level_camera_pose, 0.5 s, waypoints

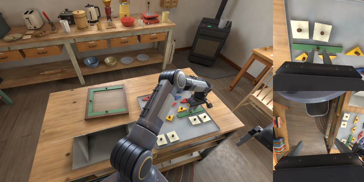R 354 405 112, 0 100 0, -47 0 88, 110. L 391 747 540, 0 100 0, -95 0 -30, 27. Base. Head 62 46. Camera 803, 0 72 69, 100 0 0
R589601278500600500453500588110 L598687385500600500405500470027 B500500500 E500500

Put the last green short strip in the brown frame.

L598693386500600500405500470027
